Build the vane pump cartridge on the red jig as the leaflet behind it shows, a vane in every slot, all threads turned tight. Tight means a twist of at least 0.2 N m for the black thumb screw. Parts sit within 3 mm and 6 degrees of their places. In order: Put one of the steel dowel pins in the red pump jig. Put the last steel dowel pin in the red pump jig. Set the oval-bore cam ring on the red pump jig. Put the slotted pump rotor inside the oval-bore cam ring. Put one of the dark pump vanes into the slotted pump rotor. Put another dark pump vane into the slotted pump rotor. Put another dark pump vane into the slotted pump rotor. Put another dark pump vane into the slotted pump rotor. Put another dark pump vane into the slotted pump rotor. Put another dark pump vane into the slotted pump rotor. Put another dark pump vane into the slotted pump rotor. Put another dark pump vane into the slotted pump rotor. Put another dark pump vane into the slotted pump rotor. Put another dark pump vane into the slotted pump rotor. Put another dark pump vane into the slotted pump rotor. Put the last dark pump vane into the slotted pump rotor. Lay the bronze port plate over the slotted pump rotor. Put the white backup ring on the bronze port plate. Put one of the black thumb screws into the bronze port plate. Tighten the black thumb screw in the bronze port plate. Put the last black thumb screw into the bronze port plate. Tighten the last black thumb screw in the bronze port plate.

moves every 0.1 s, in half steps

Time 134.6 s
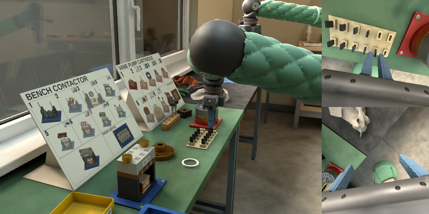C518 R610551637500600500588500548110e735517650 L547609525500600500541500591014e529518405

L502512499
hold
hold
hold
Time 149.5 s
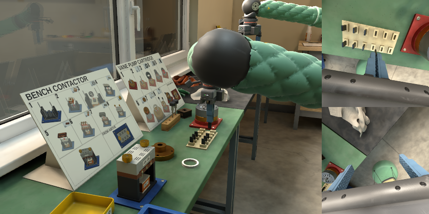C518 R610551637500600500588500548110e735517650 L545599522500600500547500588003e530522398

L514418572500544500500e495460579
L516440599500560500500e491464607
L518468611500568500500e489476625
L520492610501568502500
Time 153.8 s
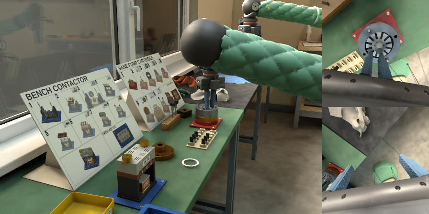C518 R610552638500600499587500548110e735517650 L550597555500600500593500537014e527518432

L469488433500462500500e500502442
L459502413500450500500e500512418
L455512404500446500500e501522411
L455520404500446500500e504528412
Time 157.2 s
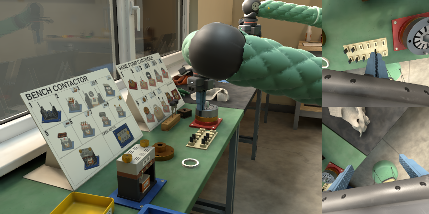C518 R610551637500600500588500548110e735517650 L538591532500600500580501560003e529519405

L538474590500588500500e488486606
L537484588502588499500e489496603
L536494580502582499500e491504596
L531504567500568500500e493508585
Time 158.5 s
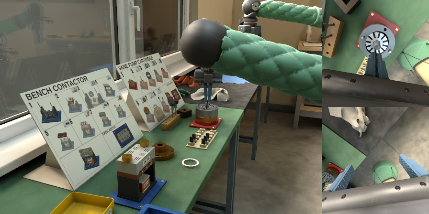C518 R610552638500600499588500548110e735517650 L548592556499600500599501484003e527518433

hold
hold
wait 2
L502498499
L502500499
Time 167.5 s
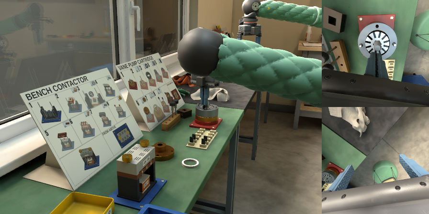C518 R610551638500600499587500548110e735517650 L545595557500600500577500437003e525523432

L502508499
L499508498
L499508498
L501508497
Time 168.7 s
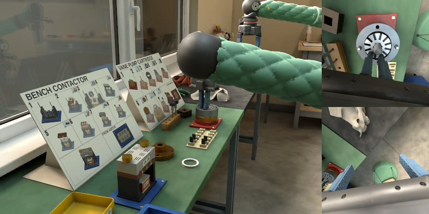C518 R610551638500600499587500548110e735517650 L545599557500600500577500437014e524525433

L501496497500498500500
L498482490500490500500e503492501
L493470477500476500500
L484474450500446500500
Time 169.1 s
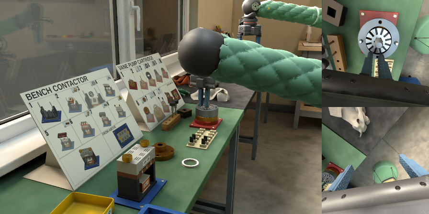C518 R610552638500600499587500548110e735517650 L543596554500600500585500448014e525523430

L477490425500418500500e503500436
L472502414500406500500e505502425
L472508412500404500500e505510427
L472514412500402500500e507514426
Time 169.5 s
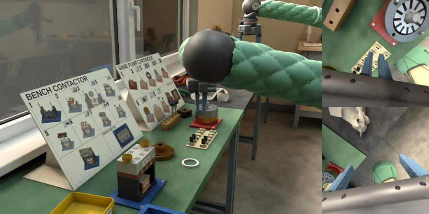C518 R610551637500600499587500548110e735517650 L537597535500600500599500517014e526523413

L472516414500400500500e509516425
L473520416500404500500e511520429
L475526415498404501500e511524431
L479530426498416501500e509526442
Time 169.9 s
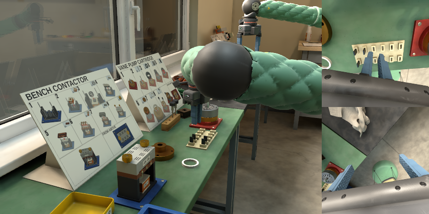C518 R610551637500600500588500548110e735517650 L531603517500600500563500578014e530527393

L483534442499434498500e507526458
L489536466500460500500
L497534488500484500500
L502520499
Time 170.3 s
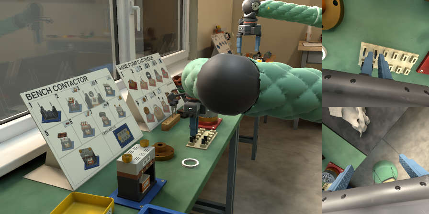C518 R610551637500600500587500548110e735517650 L529611511501600500541500591014e531532386

hold
hold
hold
hold
hold
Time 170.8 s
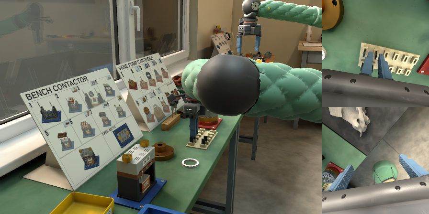C518 R610551637500600500587500548110e735517650 L529611511500600500541500591014e531532386

L503496501
L505496502
hold
L503496501
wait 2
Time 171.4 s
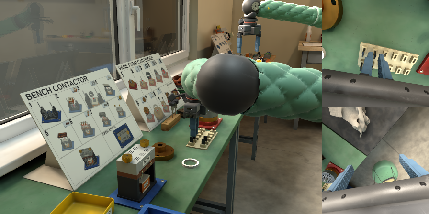C518 R610551637500600500587500548110e735517650 L529611511500600500541500591014e531532386

L502498499500500500486
hold
hold
hold
hold
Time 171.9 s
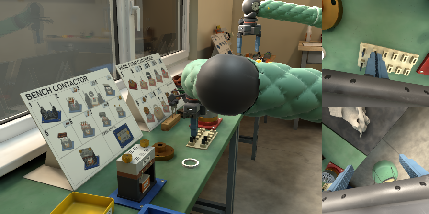C518 R610551637500600500587500548110e735517650 L529611511500600500541500591003e531532386

hold
L503478501
L503448503
L507422519500492500500e500466526
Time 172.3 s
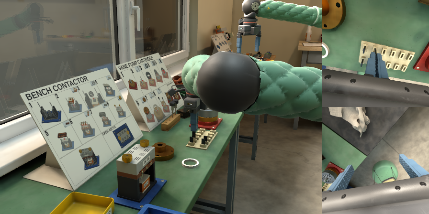C518 R610551637500600500587500548110e735517650 L529604512500600500540500591003e531531386

L516408545500478500500e495448553
L525414574498466501500e489442586
L531438593498458501500e487446607
L532460608500452500500e489448618
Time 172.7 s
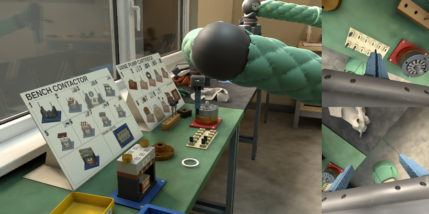C518 R610552638500600499588500548110e735517650 L534588529500600499514501599003e530519401

L534478611501448502500e492458626
L536492613501446502500e496464631
L534506607502450499500e498478626
L528516592502456499500e499490610
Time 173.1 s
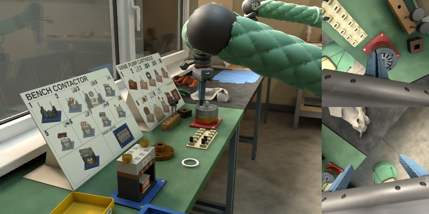C518 R610551638500600499587500548110e735517650 L541588553500600499475501597003e530510427

L520524561503470501500e499502578
L510520530503484501500
L504508509
hold
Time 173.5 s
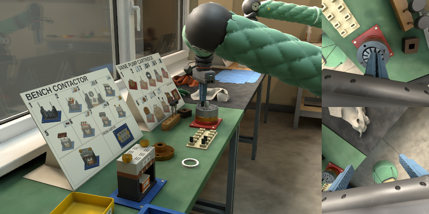C518 R610551638500600499587500548110e735517650 L543592560500600500465500594003e530509436

L500496496500500500500
hold
hold
L501500497
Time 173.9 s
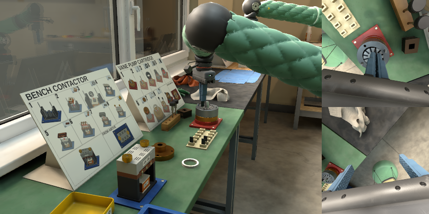C518 R610552638500600499588500548110e735517650 L543592560500600500465500594003e530509437

L501504497
L501506497
L499508498
L499508498
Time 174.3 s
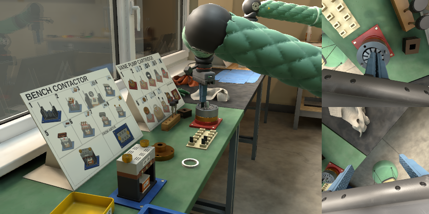C518 R611551638500600499587500548110e735517650 L543593560500600500465500594003e530510437

L501498497
hold
hold
hold
hold
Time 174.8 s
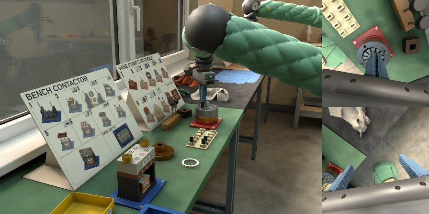C518 R610552638500600499587500548110e735517650 L543593560500600500465500594003e530510437

hold
L499496498
L499492498
hold
hold
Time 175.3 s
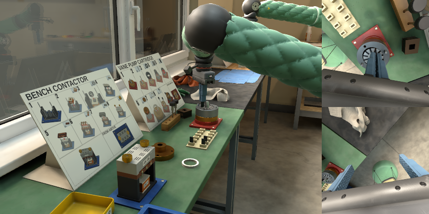C518 R610552638500600499587500548110e735517650 L543592560500600500465500594003e530510437

L501498497500498500500
hold
hold
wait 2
L500496496
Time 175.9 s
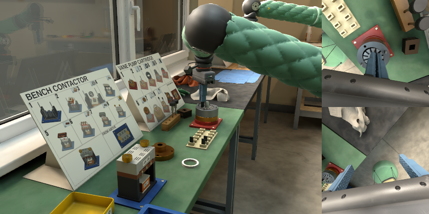C518 R610551638500600499587500548110e735517650 L543592560500600500464500593003e530510437

hold
hold
L501498497
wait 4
L499500498
L499504498
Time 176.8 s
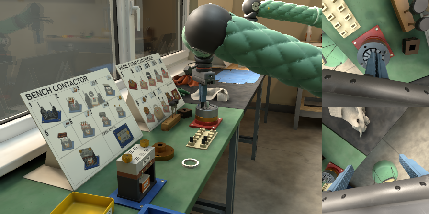C518 R610551638500600499587500548110e735517650 L543593560500600500464500593003e529510436

L501508497
L501508497
L501508497
L501508497
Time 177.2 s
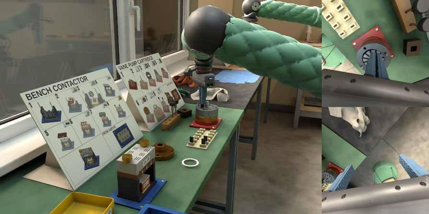C518 R610551638500600499587500548110e735517650 L543595559500600500464500593003e529511436

L501508497
L501508497
L501508497
L500508500
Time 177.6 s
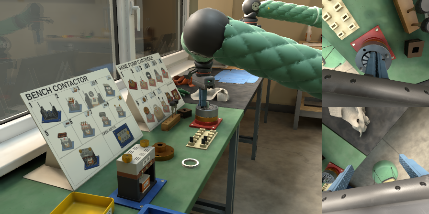C518 R610551638500600499587500548110e735517650 L543598559500600500464500593003e529512437

L500506500
L501506497
L501506497
hold
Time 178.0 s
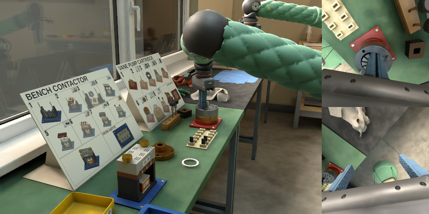C518 R610551638500600499587500548110e735517650 L543599559500600500464500593003e528513437

hold
hold
L501498497500500500511
hold
hold
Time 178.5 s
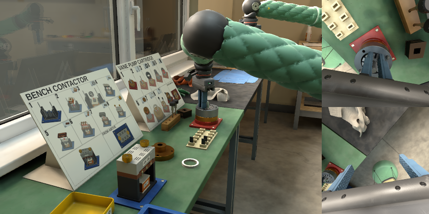C518 R610551638500600499587500548110e735517650 L543599559500600500464500593014e528513437

hold
L500480496500502500500e501498508
L500450489500504500500e506484498
L498434468500514500500e506482472
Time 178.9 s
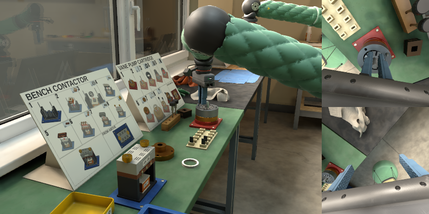C518 R610552638500600499587500548110e735517650 L543593558500600500466500594014e529511436

L498444434500528500500
L495466405500538500500
L491496392500544500500
L490520388500546500500e497542400
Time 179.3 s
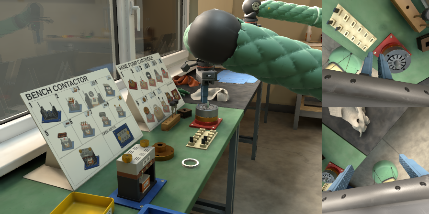C518 R610551637500600499587500548110e735517650 L541588538500600500496500600014e529513416

L492532393499544498500e501542405
L493542395499544498500e503552410
L493550397498544501500e506556412
L496554409498538501500e508554422
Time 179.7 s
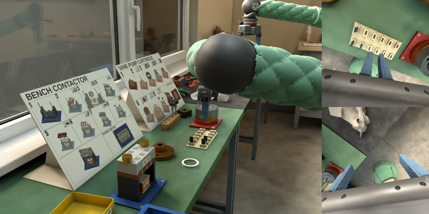C518 R610551637500600499588500548110e735517650 L539599515500600500529500596014e531524393

L497556423500532500500e509550441
L499552449500522500500e505536464
L500542478
L502528495498502501500
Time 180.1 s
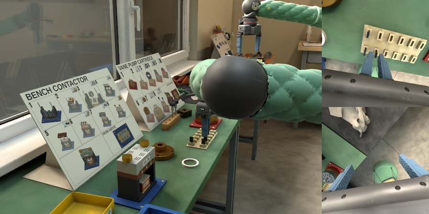C518 R610551637500600500588500548110e735517650 L539610506500600500541500591014e533532381

L503510501
hold
hold
hold
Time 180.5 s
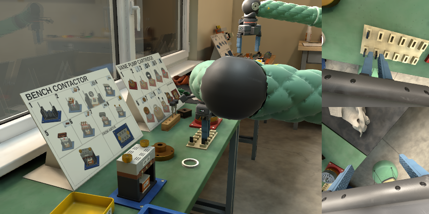C518 R610551637500600500587500548110e735517650 L539611506500600500541500591014e532533382

hold
L501496502
L503496503
hold
hold
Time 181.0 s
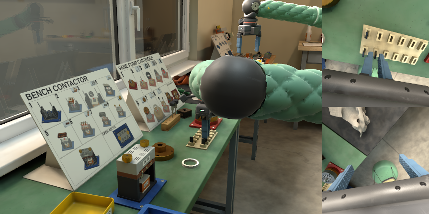C518 R610551637500600500587500548110e735517650 L539610506500600500541500591014e532533382

hold
L502496499500500500486
hold
hold
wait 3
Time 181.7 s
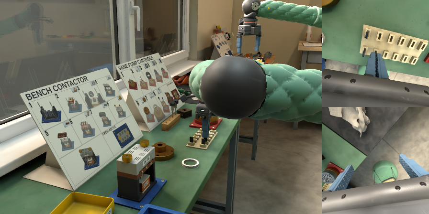C518 R610551637500600500587500548110e735517650 L539610506500600500541500591003e532533382

L503482501
L503454501
L503430514500498500500
L504414537500496500500e494456545
